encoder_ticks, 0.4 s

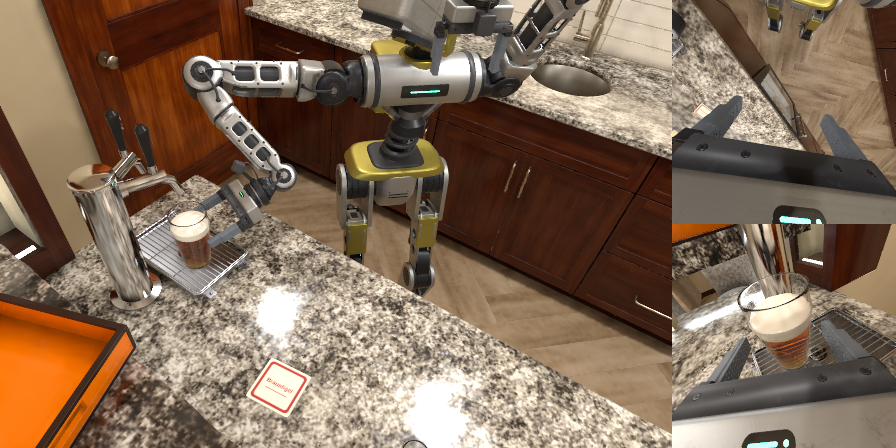R joints 11 98 -51 135 5 -100 -49, 301 -541 114, 35 -88 -31, -93 -37 0, 100. L joints 156 9 -104 77 -27 104 -112, 289 -2 466, 0 0 -100, 0 100 0, 110. Torso joints 474. Camera 1110 -411 881, -70 15 -69, 17 98 4
2168,3165,1466,3580,2102,908,1488,100,3820,2150,866,2920,1746,3233,770,110,474

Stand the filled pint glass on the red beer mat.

2167,3177,1462,3547,2105,950,1493,105,3820,2150,866,2920,1746,3233,770,110,474
